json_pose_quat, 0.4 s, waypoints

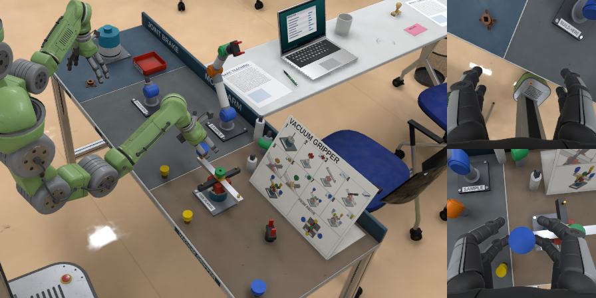R 667 -50 153, 50 2 -87, 4 -100 0, 53, tips 18 -35 146, 18 34 146, -18 26 145, -18 -25 145. L 440 476 185, 3 0 -100, 53 -85 1, 126, tips 18 74 147, 18 -74 147, -18 -74 147, -18 74 147. Base. Camera -2 -1156 1400, 40 60 -70, 87 -50 7
{"right": {"position": [0.667, -0.050, 0.153], "rotation": [0.006, -0.966, -0.017, -0.259], "gripper": 0.053, "thumb": [0.018, -0.035, 0.146], "index": [0.018, 0.034, 0.146], "middle": [-0.018, 0.026, 0.145], "ring": [-0.018, -0.025, 0.145]}, "left": {"position": [0.440, 0.476, 0.185], "rotation": [0.003, 0.962, 0.274, 0.013], "gripper": 0.126, "thumb": [0.018, 0.074, 0.147], "index": [0.018, -0.074, 0.147], "middle": [-0.018, -0.074, 0.147], "ring": [-0.018, 0.074, 0.147]}, "base": [0.000, 0.000, 0.000]}

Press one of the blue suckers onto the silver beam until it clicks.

{"right": {"position": [0.667, -0.049, 0.150], "thumb": [0.018, -0.034, 0.146], "middle": [-0.018, 0.009, 0.140], "ring": [-0.018, -0.008, 0.140]}}
